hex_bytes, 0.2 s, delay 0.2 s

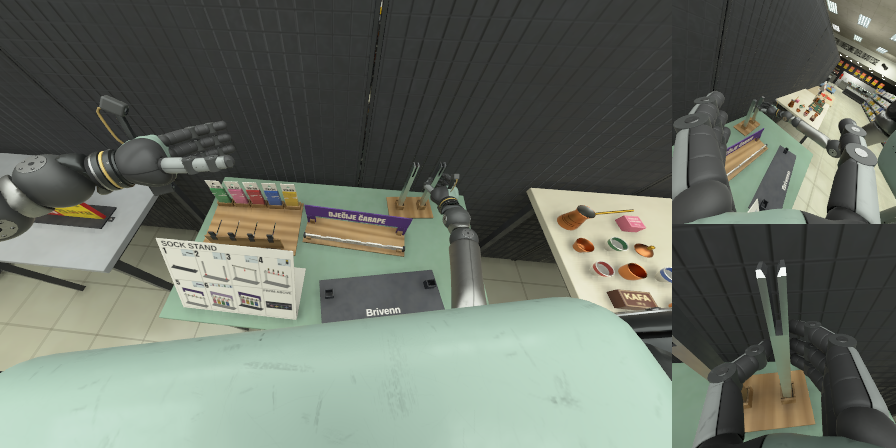R 394 668 597, 6 30 95, 100 -2 -6, 15, tips 0 -20 145, 23 13 147, 0 13 147, -23 13 147. L -198 269 315, 92 7 39, 39 -38 -84, 126, tips 0 76 145, 23 -74 147, 0 -74 147, -23 -74 147. Base. Head -6 59. Camera 867, 0 86 51, 100 0 0

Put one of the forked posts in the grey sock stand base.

8797FD7DB800800800FF78008008008007EC7F88007ED7F88007ED7F9800800800800800800000800800800800800800800800800800800800800800800800800
